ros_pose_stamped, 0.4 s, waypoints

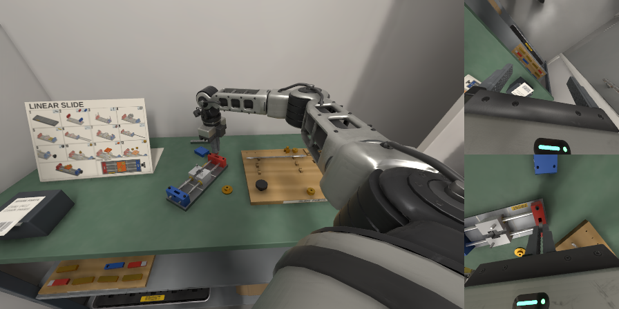R 532 -368 92, 3 -9 -100, 29 -95 10, 7. L 420 262 301, 0 0 -100, 0 100 0, 110. Base. Head -43 36. Camera 104 -60 443, 59 -55 -59, -68 -73 0
right_pose: {position: {x: 0.5316, y: -0.3681, z: 0.0918}, orientation: {x: 0.988, y: 0.147, z: 0.006, w: 0.047}}
right_gripper: {position: 0.0066}
left_pose: {position: {x: 0.4202, y: 0.2617, z: 0.3010}, orientation: {x: -0.001, y: 1.000, z: 0.000, w: 0.000}}
left_gripper: {position: 0.1100}
base: {forward: 0.0000, left: 0.0000, turn_left: 0.000}
head: {pan: -0.749, tilt: 0.628}

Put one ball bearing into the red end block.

right_pose: {position: {x: 0.5306, y: -0.3664, z: 0.0839}, orientation: {x: 0.983, y: 0.146, z: 0.013, w: 0.109}}
right_gripper: {position: 0.0001}
base: {forward: -0.0001, left: 0.0000, turn_left: 0.000}
